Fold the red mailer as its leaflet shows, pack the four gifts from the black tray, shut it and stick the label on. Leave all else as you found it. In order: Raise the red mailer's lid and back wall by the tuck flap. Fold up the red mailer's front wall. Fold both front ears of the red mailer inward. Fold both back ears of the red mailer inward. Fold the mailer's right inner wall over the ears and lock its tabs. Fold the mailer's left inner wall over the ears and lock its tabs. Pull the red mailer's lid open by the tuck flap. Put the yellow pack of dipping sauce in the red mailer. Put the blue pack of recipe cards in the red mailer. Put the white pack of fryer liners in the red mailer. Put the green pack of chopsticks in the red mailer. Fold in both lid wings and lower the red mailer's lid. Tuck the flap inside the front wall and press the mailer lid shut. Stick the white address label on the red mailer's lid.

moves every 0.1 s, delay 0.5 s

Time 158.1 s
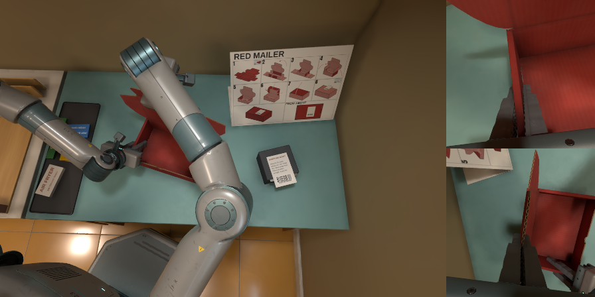C570 R463674349507598519468520407002e500629265 L421735342518578559594503467010e344642340

R513514533533500489500
R513521536536500488500
R513528535537500488500e521520494
R512534533535500489500e512516499
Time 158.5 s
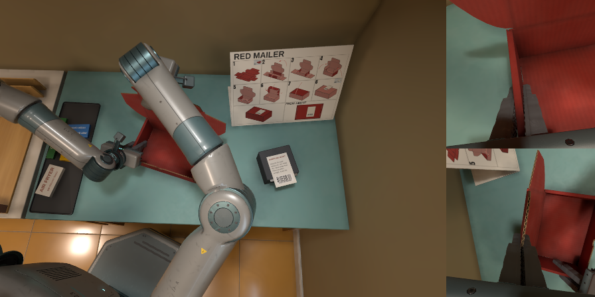C570 R464674352510596527469529409002e501629264 L421735342518579559594503467010e344642340

R511540528532500490500e502514506
R510545525529499491500e499529515
R508541518524499492500e500539518
R504526509515499495500
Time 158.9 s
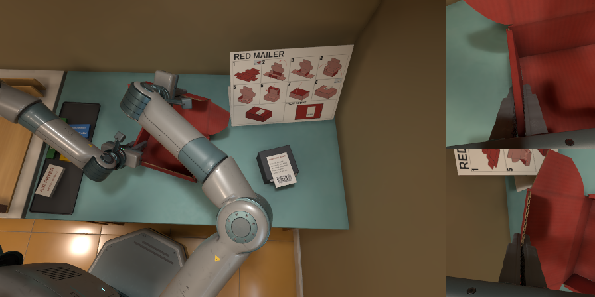C570 R468679364522575563476566429003e510632259 L421735343518579559594503467010e345642340

R501505498503499499500e504512502
R498484488488500504500e507491490
R496470480476500509533e507480485
R491455468469500511500e507482485
